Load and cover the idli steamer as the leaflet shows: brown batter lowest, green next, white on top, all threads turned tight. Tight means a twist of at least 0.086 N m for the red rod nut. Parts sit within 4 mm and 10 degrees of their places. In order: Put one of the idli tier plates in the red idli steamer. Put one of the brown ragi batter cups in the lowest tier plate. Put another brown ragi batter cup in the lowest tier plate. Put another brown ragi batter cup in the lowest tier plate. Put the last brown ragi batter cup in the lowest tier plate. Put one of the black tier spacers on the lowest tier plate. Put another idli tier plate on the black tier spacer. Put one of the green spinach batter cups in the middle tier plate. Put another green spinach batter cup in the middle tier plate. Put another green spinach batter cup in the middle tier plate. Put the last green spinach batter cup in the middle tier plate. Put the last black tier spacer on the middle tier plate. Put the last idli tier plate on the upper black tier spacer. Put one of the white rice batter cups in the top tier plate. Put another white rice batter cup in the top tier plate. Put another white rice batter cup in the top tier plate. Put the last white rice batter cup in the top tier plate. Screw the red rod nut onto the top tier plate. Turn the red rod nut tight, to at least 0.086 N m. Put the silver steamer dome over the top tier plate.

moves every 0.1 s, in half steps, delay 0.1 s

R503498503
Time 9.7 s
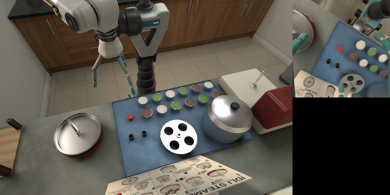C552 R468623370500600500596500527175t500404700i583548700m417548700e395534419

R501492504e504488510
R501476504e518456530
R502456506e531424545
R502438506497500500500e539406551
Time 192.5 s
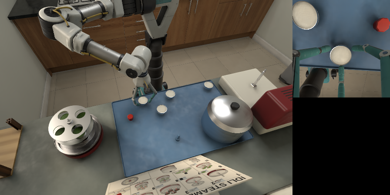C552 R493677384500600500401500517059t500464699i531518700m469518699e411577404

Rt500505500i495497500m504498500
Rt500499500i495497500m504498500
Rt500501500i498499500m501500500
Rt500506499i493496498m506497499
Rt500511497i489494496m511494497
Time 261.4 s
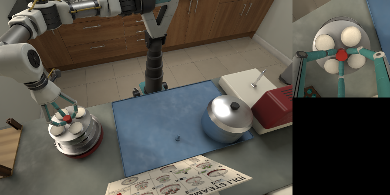C552 R418638333500600500570500429027t500481699i518511699m483510699e397575419

hold
R503496503500524500500t500507498i492496498m511492496
Rt500506498i494497498m509493496
hold
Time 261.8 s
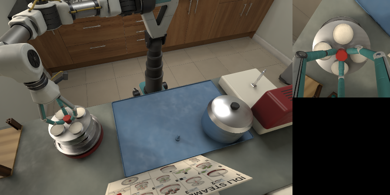C552 R418639333500600500543500410027t500481699i518511700m483510699e397576419

hold
R502494506498498501500t500505499i495498499m507495498
R502494506498488501500t500502500i498499500m502498500
R501494504500454500500t500499500i501500500m499500500e503496497
R501496504500414500500t500499500i501500500m499501500
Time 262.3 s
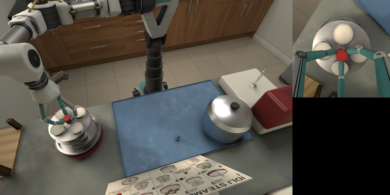C552 R418638333500600500544500410029t500480699i519511700m483510699e396576420

R503496503500384500500t500498500i502501500
R503498503500368500500t500497500i502501500m499502500
R503498503500364500500t500495500i504502500m496502500e505496496
R501498504500362500500m496502500
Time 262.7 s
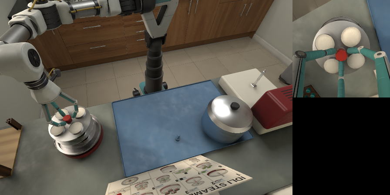C552 R418638333500600500584500445033t500478699i521512700m481511700e397575420

R501496504500360500500i502501500
R501496504500360500500t500499500
R501496504500360500500
R501496502500360500500
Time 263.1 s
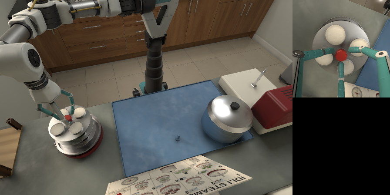C552 R418638333500600500598500518041t500474699i524514700m477513700e397575420

R503496503500360500500
R503496503500360500500e503500497
R501498504500360500500
R501496504499362498500
